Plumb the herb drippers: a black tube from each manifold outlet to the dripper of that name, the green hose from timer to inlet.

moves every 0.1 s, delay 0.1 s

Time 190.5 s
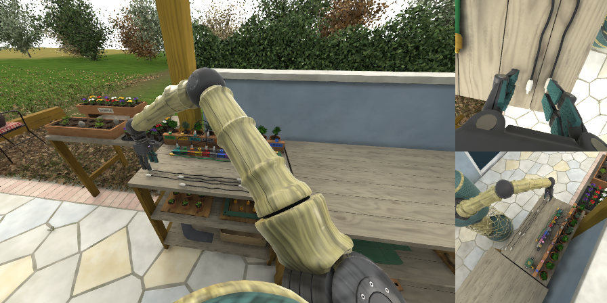C535 R389637420500600500481500402056e484525370 E464535

R500500500
hold
R500505500500500500467
R501520500500498500500
R502529500500497500500
R502524501
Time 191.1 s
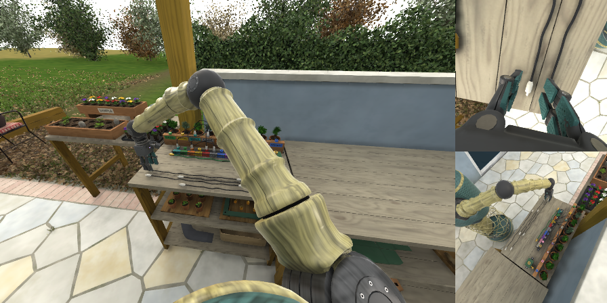C535 R389643420500600500482500402022e483530372 E464535

R501513500
hold
R500503499500500500490
R500503500500500500477
hold
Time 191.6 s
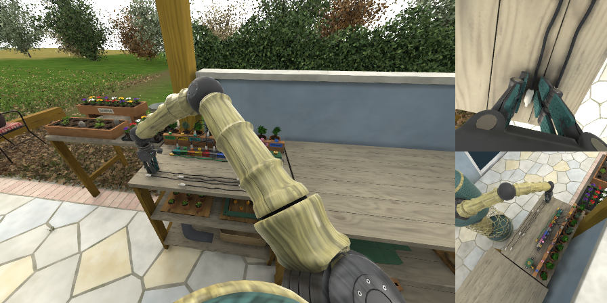C535 R390647421500600500483500401023e483531373 E464535

R500502499
hold
hold
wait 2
R500488500502498497500
R501475501504495494500
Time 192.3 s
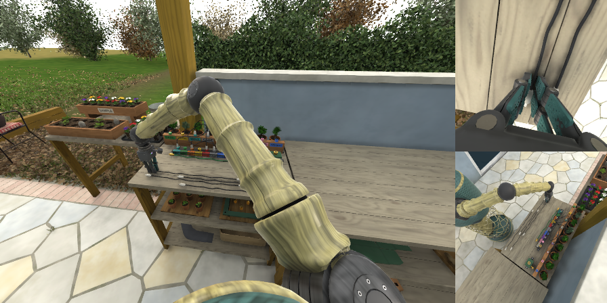C535 R390647421500600500483500401012e483531372 E464535

R502471503506492491500
R504476506508490488500
R505481510509489487500
R507483513510489487500
R509483515510489487500
